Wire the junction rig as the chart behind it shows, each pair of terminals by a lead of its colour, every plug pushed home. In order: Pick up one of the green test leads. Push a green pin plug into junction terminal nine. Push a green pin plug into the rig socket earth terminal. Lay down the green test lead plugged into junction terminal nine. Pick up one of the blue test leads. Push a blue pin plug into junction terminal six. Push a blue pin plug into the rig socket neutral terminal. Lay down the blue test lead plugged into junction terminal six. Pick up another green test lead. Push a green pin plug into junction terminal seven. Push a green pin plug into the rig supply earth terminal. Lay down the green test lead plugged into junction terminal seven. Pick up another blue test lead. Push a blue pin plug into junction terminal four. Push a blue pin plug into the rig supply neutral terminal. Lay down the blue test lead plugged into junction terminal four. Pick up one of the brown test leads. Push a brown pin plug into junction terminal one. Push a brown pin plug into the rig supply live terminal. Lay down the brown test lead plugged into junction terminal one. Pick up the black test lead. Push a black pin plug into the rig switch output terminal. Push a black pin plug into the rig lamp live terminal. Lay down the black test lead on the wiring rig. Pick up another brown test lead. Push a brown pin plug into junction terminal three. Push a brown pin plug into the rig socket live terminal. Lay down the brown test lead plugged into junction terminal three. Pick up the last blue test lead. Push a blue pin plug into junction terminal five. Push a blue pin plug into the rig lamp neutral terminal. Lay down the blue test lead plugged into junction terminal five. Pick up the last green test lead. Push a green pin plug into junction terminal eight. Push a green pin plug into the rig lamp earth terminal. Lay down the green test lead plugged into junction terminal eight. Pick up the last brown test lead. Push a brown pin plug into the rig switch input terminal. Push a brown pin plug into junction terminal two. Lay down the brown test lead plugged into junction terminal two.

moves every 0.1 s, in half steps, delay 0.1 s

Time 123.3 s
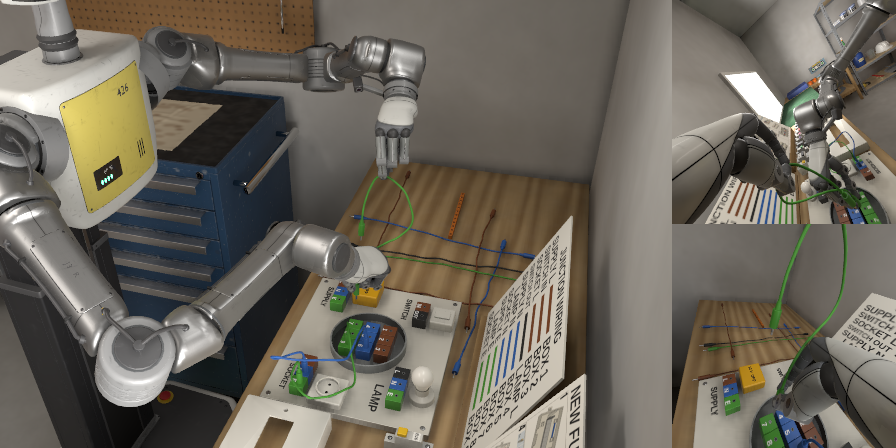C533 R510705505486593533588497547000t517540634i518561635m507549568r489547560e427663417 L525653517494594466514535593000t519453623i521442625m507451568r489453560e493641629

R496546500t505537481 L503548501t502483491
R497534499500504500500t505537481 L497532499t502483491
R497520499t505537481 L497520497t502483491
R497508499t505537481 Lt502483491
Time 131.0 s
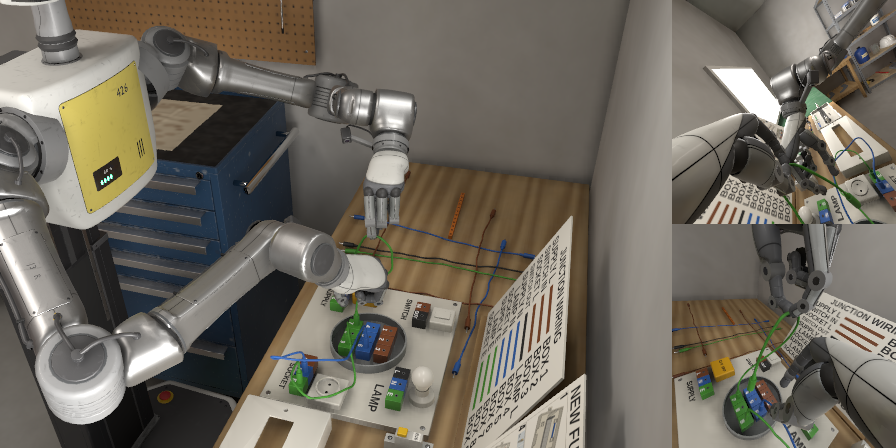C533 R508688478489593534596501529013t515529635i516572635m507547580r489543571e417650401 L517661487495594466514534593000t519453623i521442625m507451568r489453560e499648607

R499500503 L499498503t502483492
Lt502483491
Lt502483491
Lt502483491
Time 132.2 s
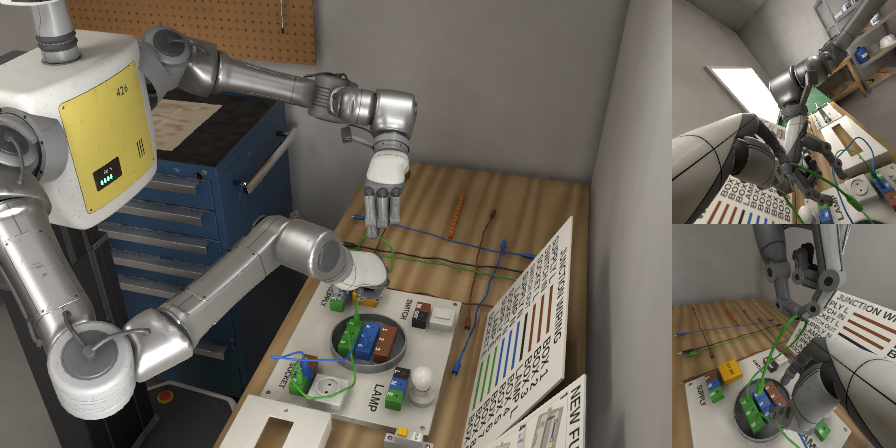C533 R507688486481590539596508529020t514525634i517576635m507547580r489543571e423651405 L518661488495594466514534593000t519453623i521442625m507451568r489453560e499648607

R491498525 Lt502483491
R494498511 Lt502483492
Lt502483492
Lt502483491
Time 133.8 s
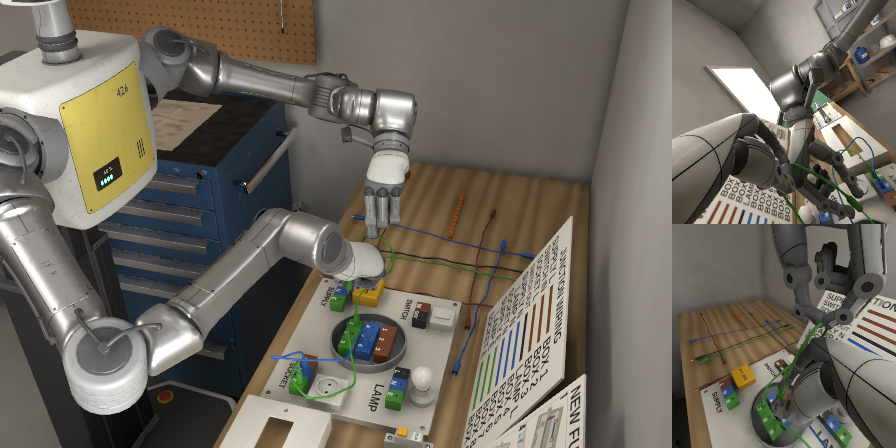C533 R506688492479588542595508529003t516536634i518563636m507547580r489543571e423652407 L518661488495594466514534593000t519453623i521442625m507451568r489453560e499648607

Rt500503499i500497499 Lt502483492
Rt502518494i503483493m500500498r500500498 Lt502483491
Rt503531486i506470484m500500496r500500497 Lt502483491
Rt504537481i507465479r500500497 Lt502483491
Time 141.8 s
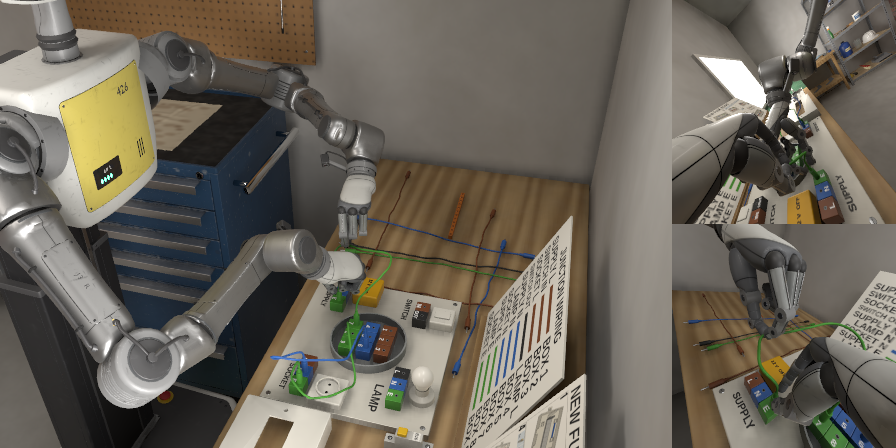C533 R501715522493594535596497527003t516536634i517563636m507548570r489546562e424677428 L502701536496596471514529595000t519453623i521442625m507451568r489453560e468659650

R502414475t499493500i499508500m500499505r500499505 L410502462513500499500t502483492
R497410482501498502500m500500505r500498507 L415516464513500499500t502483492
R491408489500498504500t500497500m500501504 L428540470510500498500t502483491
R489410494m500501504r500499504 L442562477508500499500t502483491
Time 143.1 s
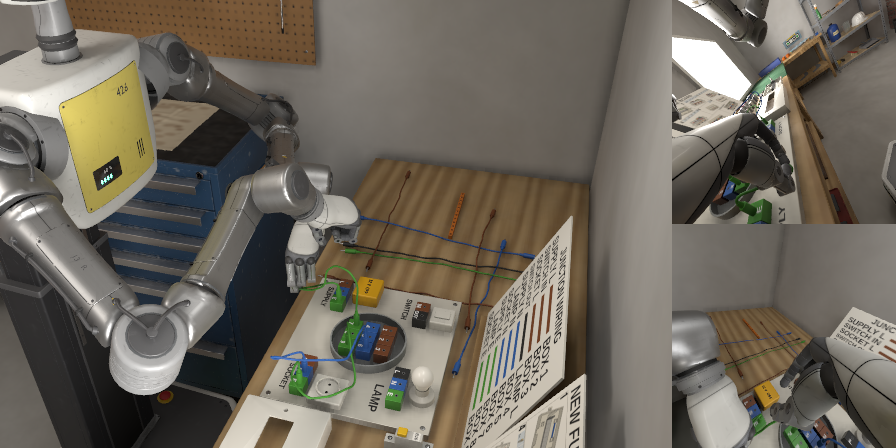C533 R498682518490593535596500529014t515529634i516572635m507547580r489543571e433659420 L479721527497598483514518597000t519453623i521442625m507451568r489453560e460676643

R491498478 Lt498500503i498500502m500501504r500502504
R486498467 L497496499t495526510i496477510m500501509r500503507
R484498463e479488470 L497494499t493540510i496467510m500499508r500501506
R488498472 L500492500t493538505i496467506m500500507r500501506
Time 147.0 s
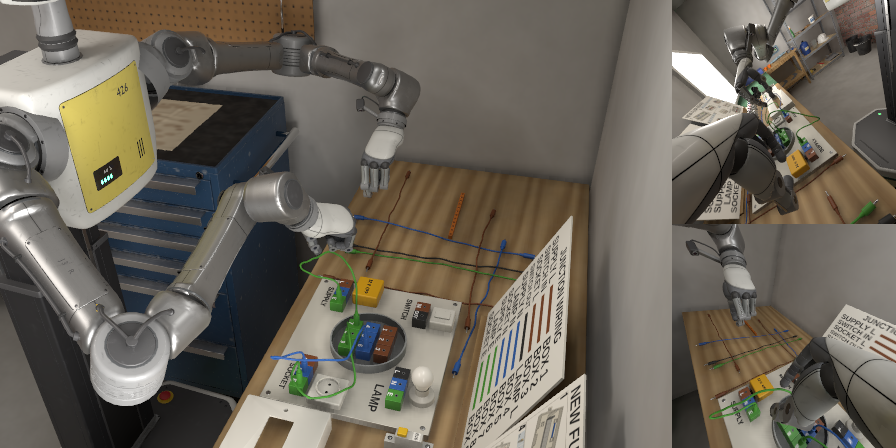C533 R496682511490593535596500529013t515529634i516572635m507547580r489543571e428657414 L524688571496600491536510593010t516469622i519433624m507453580r489457571e474638655

L569524575505504496500t500497499i500505498m500500499r500500499
L565538572507504495500t500499500i499500500m499500500r499500500
L559556568507506497500t500497499i500502499m500499500r499500500
L552570561507506497500t500499501i500498501m500500501r500500501
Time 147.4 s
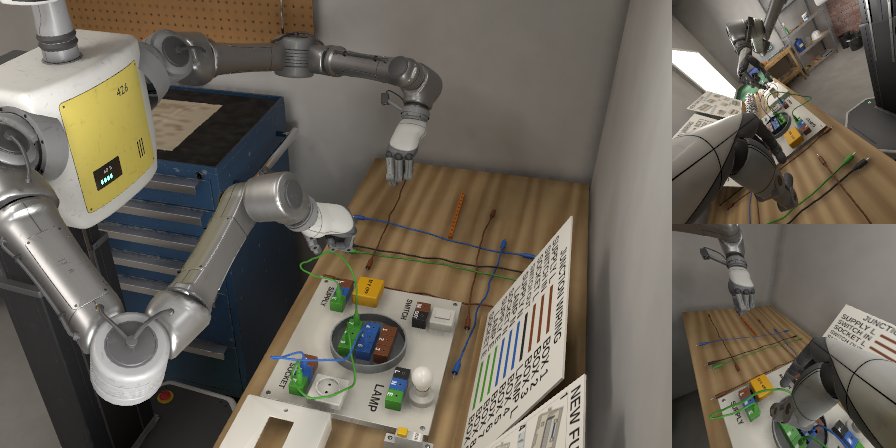C533 R496682511490593535596500529013t515529634i516572635m507547580r489543571e428657413 L539694586498600494539507592007t517467622i518434623m507453580r489457571e477641651

L543584549507506497500e527532456
L536592539507504497500e527534451
L529596533507504497500e527536447
L523592527507504497500
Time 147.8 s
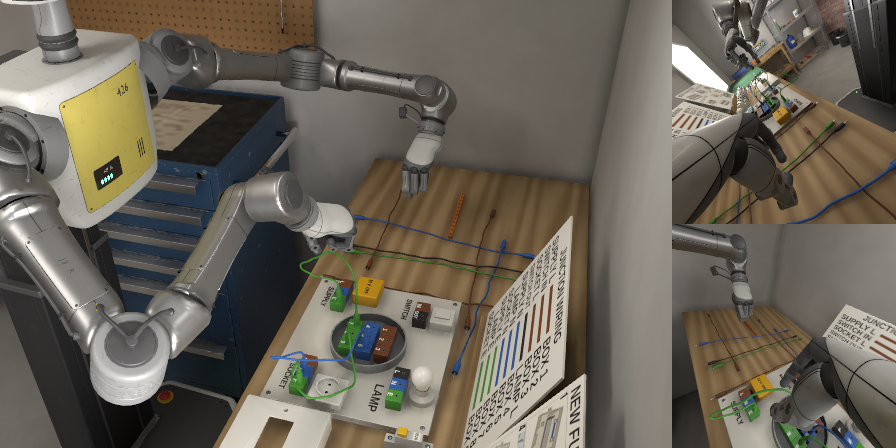C533 R496682511490593535596500529013t515529634i516572635m507547580r489543571e428657413 L548711597498600496542504591007t517466623i519433624m507453581r489457572e482647643

L517570519507504497500
L509546511
L502522506
hold
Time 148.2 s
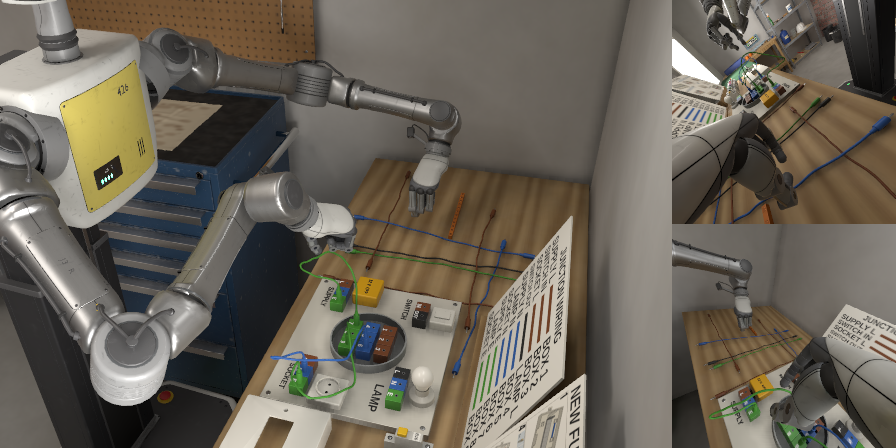C533 R496682511490593535596500529013t515529634i516572635m507547580r489543571e428657414 L552725601499600499544501590007t517466623i519433624m507453581r489457572e485651636

hold
hold
L488516498502496499500
L480534500501490497500
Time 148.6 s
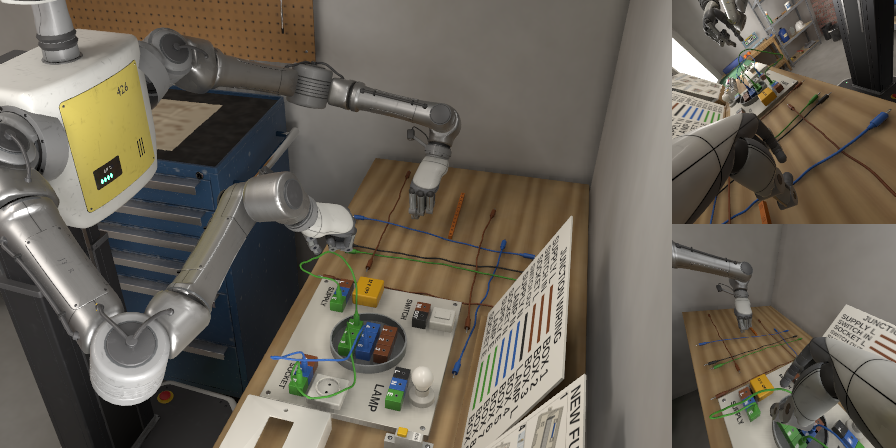C533 R496682511490593535596500529013t515529634i516572635m507547580r489543571e428657414 L552725601500600500544500590007t517466623i519433624m507453581r489457572e484652637

L477548501499488498500
L481550502499490498500
L487540499500494500500
L493524499
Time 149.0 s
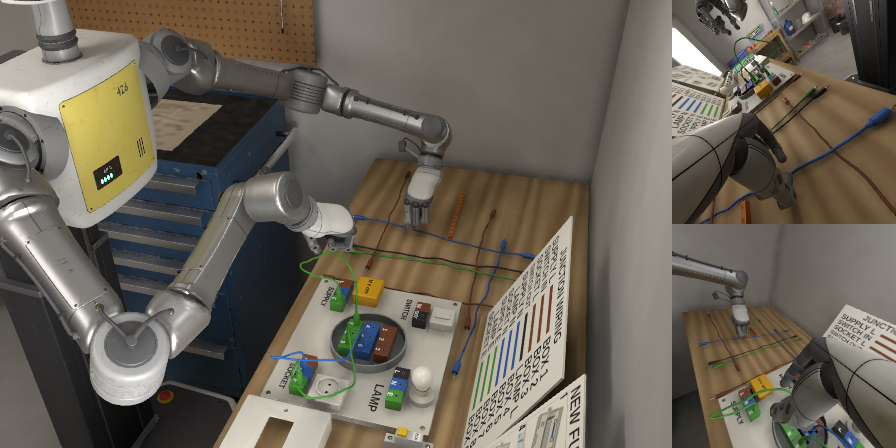C533 R496682511490593535596500529013t515529634i516572635m507547580r489543571e428657414 L548736601500600500537500593007t517466623i519433624m507453581r489457572e480657638

L495510498
hold
hold
Li499499501
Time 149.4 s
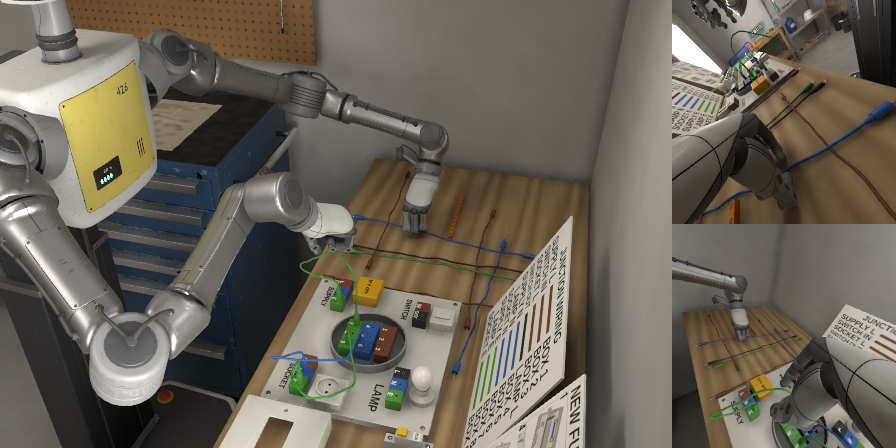C533 R496682511490593535596500529013t515529634i516572635m507547580r489543571e428657414 L548737601500600500537500593006t517466622i519434623m507453581r489457572e480658637

Lt500498500i499501501
L498502501t501495500i500504501
L498502501t501495500
Lt501494500i501504501
Lt501495500i501505500
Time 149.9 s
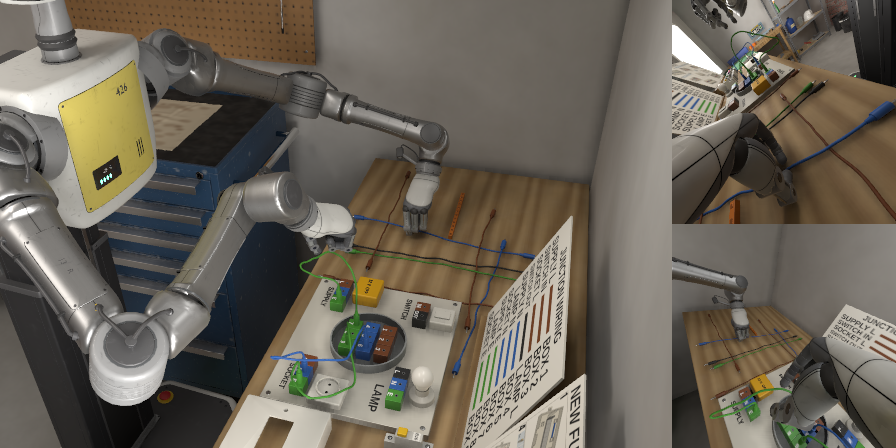C533 R496682511490593535596500529013t515529634i516572635m507547580r489543571e428657414 L548737601500600500537500593000t518461623i519437624m507453580r489457572e480658637

Lt501495500
Lt501495500i500504501
Lt501495500i500504501
Lt501495500
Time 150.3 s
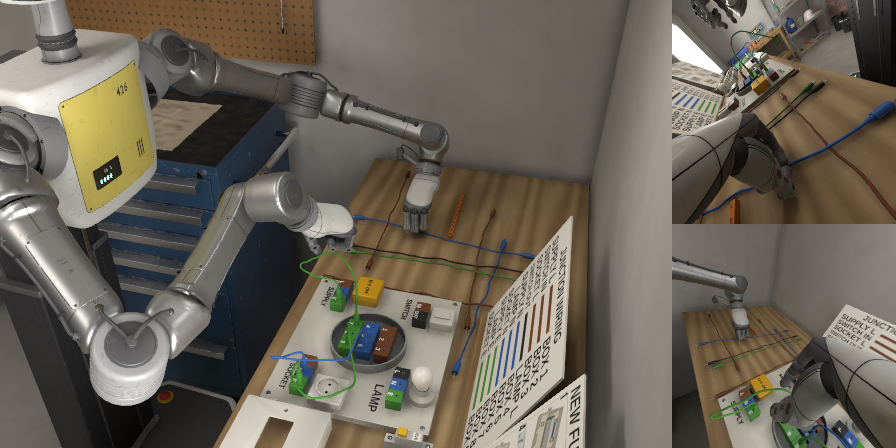C533 R496682511490593535596500529013t515529634i516572635m507547580r489543571e428657414 L548737601500600500537500593000t518456623i520441624m507453580r489457572e480658637

Lt501494499i500505499
Lt501495498i501504498r500500499
Lt502489495i502510495m500500497r500500497
Lt502484492i503514492
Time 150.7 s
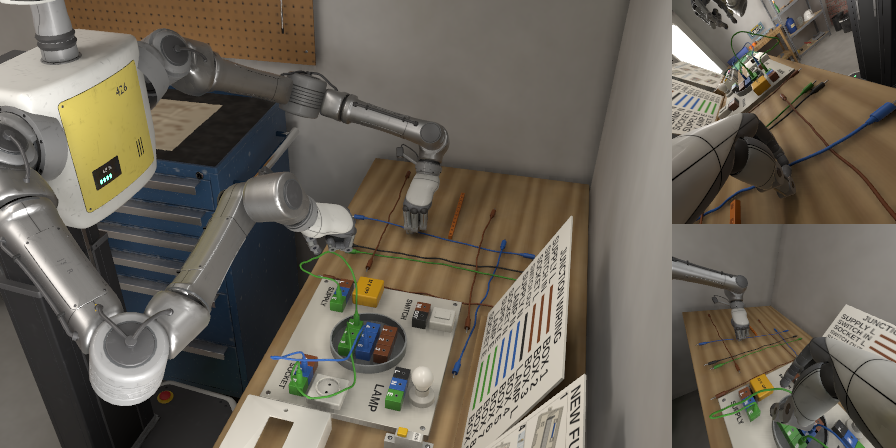C533 R496682511490593535596500529013t515529634i516572635m507547580r489543571e428657414 L548737601500600500537500593000t519455623i520441624m507453580r489457571e481658637

Lt502483492i503516491m500500496r500500497
Lt502483492i503515492m500500497r500500497
Lt502483492m500500497r500500497
Lt502483492m500500497r500500497
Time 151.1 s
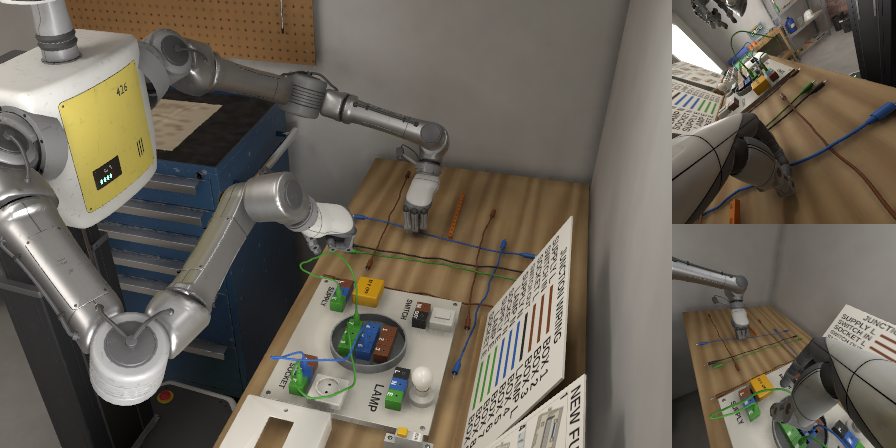C533 R496682511490593535596500529013t515529634i516572635m507547580r489543571e428657414 L548737601500600500537500593000t519455623i519442623m507453576r489457567e480658637

Lt502484492m500500497r500499497
Lt502484492m500500497r500499497
Lt502484492m500500497r500499497
Lt502483492m500500497
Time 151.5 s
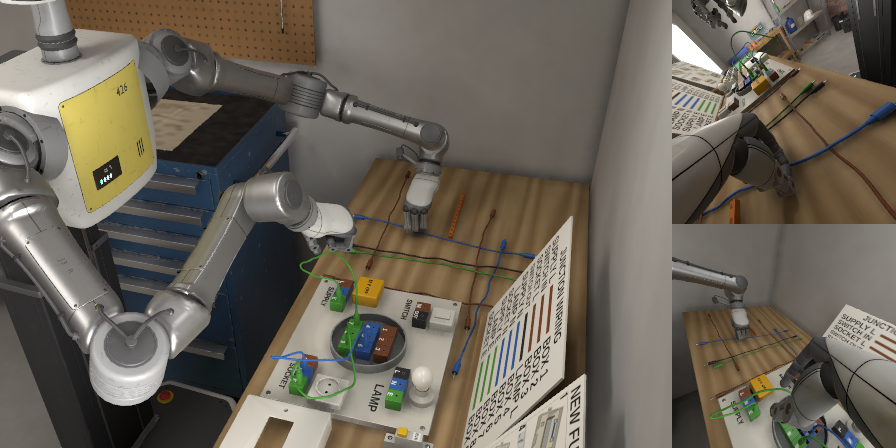C533 R496682511490593535596500529013t515529634i516572635m507547580r489543571e428657414 L548737601500600500537500593000t519455623i519442623m507453572r489456563e480658637

Lt502483492m500499497r500499498
Lt502484492
Lt502484492m500499498r500498499
Lt502484492m500499499
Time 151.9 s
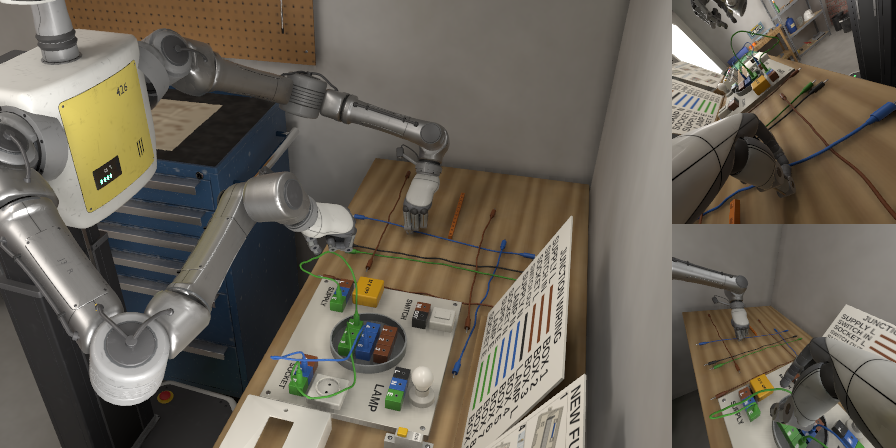C533 R496682511490593535596500529013t515529634i516572635m507547580r489543571e428657414 L548737601500600500537500593000t519455623i519442623m507452569r489455561e480658637

Lt502483492
L496500500t502483492
L496494500t502484492
L496484502t502484492
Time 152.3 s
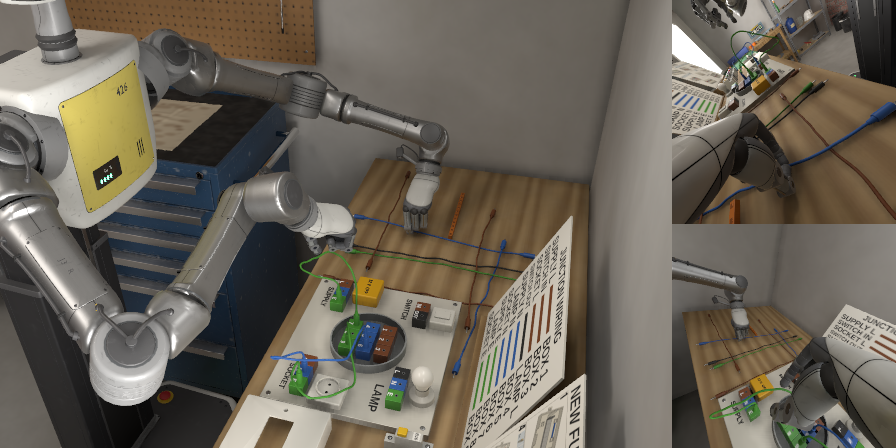C533 R496682511490593535596500529013t515529634i516572635m507547580r489543571e428657414 L548737601500600500537500593000t519455623i519442623m507451568r489453560e480658637

L497466499t502483492
L497450497t502483493
L495434493498498501500t502483492
L494420492t502484492e498462527
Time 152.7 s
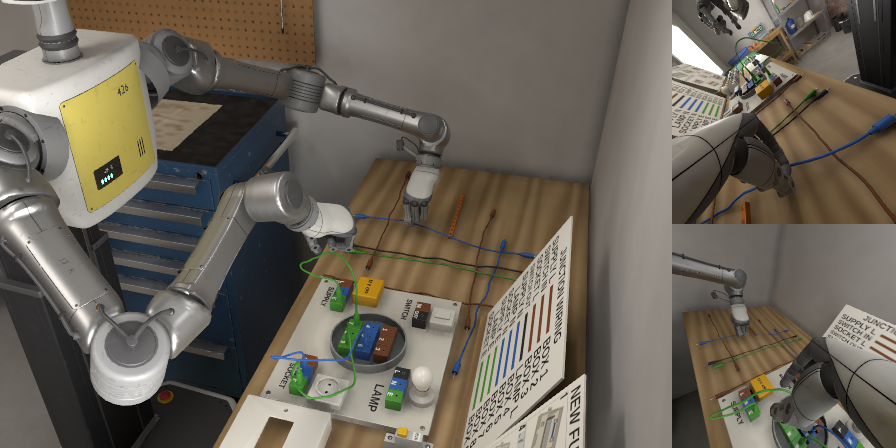C533 R496682511490593535596500529013t515529634i516572635m507547580r489543571e428657413 L548729601500600500537500593000t519454623i519442624m507451568r489453560e479654642

L493404488496496500500t502484492e500458530
L492392486494496501500t502484492e499456529
L492386486493496503500t502484492e501454523
L494386485493496503500t502484492e503454518
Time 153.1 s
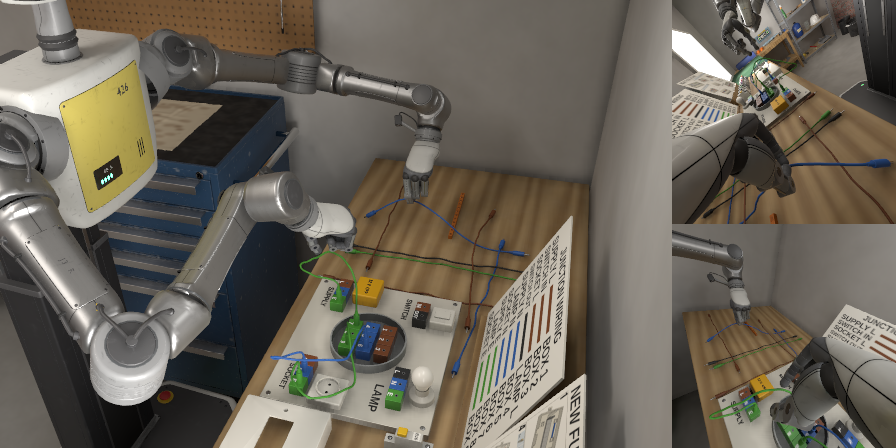C533 R496682511490593535596500529013t515529634i516572635m507547580r489543571e428657413 L547708598500600497534503594000t519454623i519442624m507451568r489453560e478644649

L493388483494496502500t502484492e504454516
L491388484494496502500t502484492
L492388486494498502500t502484492
L492386486493498503500t502484492
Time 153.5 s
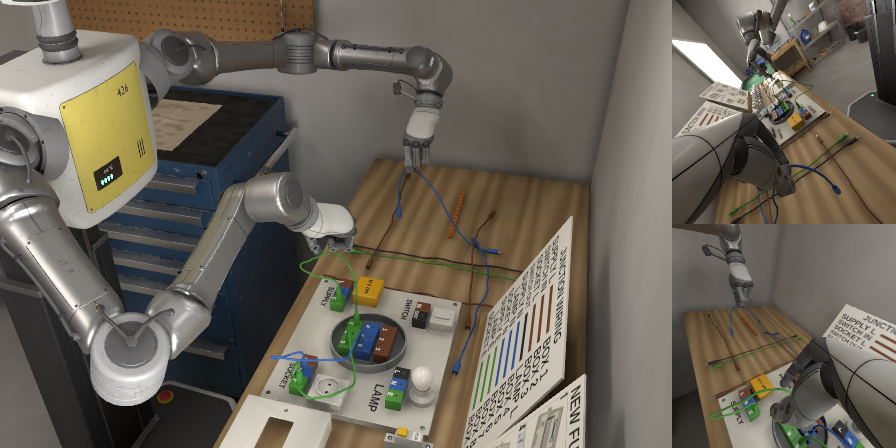C533 R496682511490593535596500529013t515529634i516572635m507547580r489543571e428657413 L546685595499600493532507595000t519454623i519442624m507451568r489453560e477634653

L492386486493496503500t502484492
L493386483494496502500t502484492
L492388482494496502500t502484492e510454498
R498498496 L490388482494496502500t502484492
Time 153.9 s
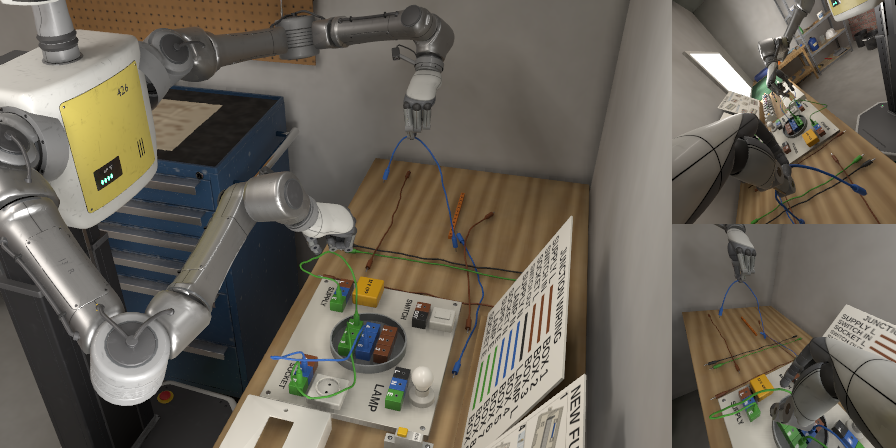C533 R496682511490593535596500529013t515529634i516572635m507547580r489543571e428657413 L545661592498599489529511595000t519454623i519442624m507451568r489453560e478625655

R511498491501496502500 L488390477494496502500t502484492
R527498482499492503500 L487392469493496503500t502484492
R548498471499486507500 L484398457493496503500t502484492
R562496463499480509500 L480404448493496503500t502484492
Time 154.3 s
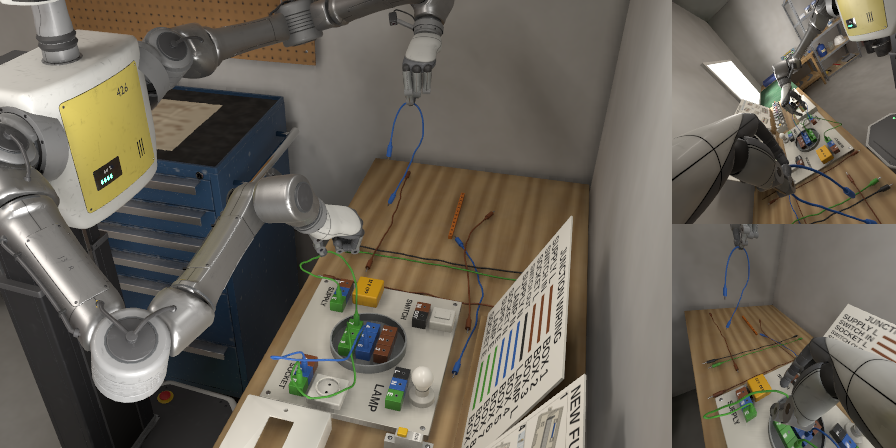C533 R502683507485593533594503534013t515529634i516572635m507547580r489543571e430652413 L542639585496599484526516595000t519454623i519442624m507451568r489453560e480617654

R569494458501478508500 L474416433492496501500t502484492
R569496458500478504500 L469428422492496501500t502484492e519480479
R567500458502480499500 L464442411492496501500t502484492
R566504461502482495500 L462454405492496501500t502484492
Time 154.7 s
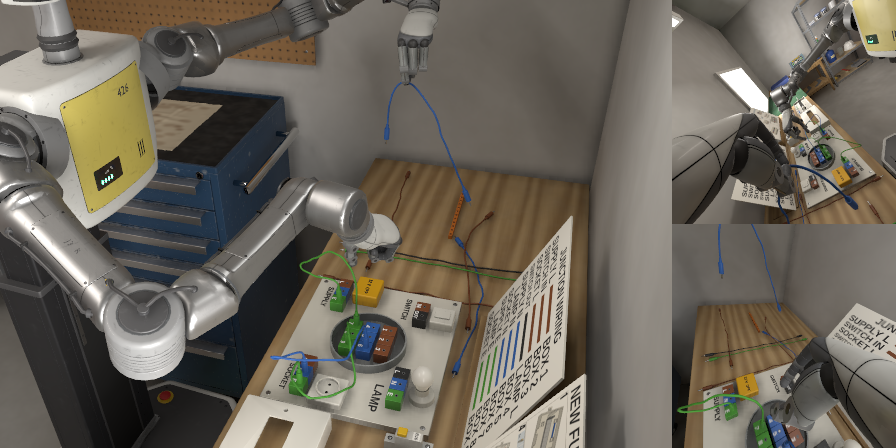C533 R516682499476592531587506549013t515529634i516572635m507547580r489543571e437643415 L537624570496598480523521595000t519454623i519442624m507451568r489453560e483612650

R563510460502482490500 L461470399492496501500t502484492
R558510462502484488500 L460480395492496501500t502484492
R542506471501488491500 L461488393494496501500t502484492
R524502481499492494500 L459492394494496501500t502484492e530506459
